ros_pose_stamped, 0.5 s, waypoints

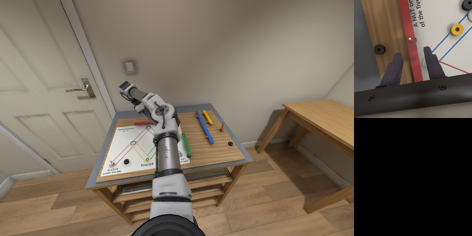R 902 56 893, -2 -46 -89, -100 2 1, 38. Base. Camera 255 -14 1367, 77 -13 -62, -16 -99 0
pose: {position: {x: 0.9017, y: 0.0560, z: 0.8926}, orientation: {x: 0.680, y: -0.694, z: 0.163, w: 0.174}}
gripper: {position: 0.0379}
base: {forward: 0.0000, left: 0.0000, turn_left: 0.000}

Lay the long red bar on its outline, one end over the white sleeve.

pose: {position: {x: 0.9039, y: 0.0541, z: 0.8874}, orientation: {x: 0.676, y: -0.696, z: 0.167, w: 0.174}}
base: {forward: 0.0000, left: 0.0002, turn_left: 0.000}
